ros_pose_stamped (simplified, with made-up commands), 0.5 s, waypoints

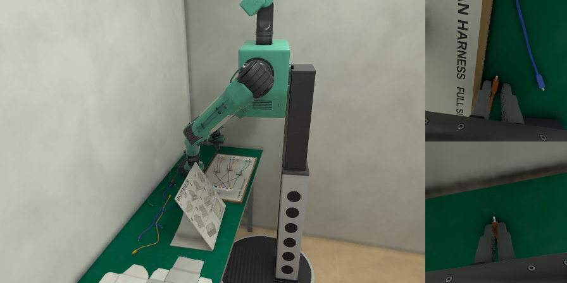R 379 -631 4, -3 -34 -94, -99 10 0, 6. L 435 -157 2, -2 -12 -99, 99 -10 -1, 16. Base. Camera 12 1428 990, 18 -90 -41, -98 -18 -3
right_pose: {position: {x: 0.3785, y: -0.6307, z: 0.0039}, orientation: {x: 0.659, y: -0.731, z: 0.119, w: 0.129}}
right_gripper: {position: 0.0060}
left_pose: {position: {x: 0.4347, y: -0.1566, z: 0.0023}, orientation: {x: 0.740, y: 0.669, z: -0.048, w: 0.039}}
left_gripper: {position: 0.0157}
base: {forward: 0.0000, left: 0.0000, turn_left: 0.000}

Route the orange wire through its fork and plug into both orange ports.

right_pose: {position: {x: 0.3800, y: -0.6309, z: 0.0005}, orientation: {x: 0.658, y: -0.732, z: 0.121, w: 0.126}}
right_gripper: {position: 0.0003}
left_pose: {position: {x: 0.4344, y: -0.1568, z: -0.0017}, orientation: {x: 0.741, y: 0.669, z: -0.046, w: 0.040}}
left_gripper: {position: 0.0000}
base: {forward: 0.0001, left: -0.0001, turn_left: 0.000}
